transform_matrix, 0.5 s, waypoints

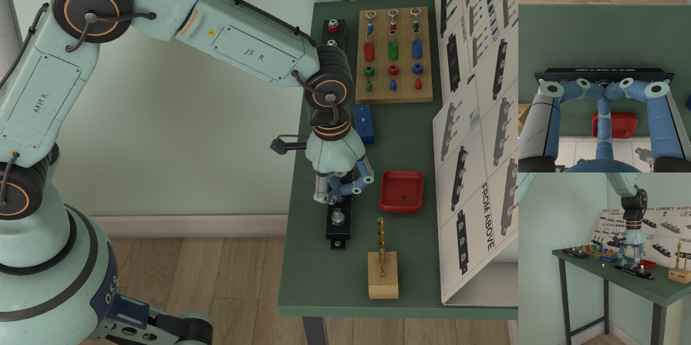R 480 66 28, 0 0 -100, 53 85 1, 1, tips 0 -9 132, 8 5 132, -7 4 132. Camera 552 -797 958, -16 70 -70, 99 8 -15
matrix: -0.847 0.532 0.005 0.480 0.532 0.847 0.005 0.066 -0.002 0.006 -1.000 0.028; gripper: 0.001; thumb: 0.000 -0.009 0.132; index: 0.008 0.005 0.132; middle: -0.007 0.004 0.132

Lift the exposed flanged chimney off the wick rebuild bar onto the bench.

matrix: -0.847 0.532 0.005 0.480 0.532 0.847 0.004 0.066 -0.002 0.007 -1.000 0.036; gripper: 0.000; thumb: 0.000 0.003 0.122; index: -0.009 -0.005 0.117; middle: 0.008 -0.005 0.118
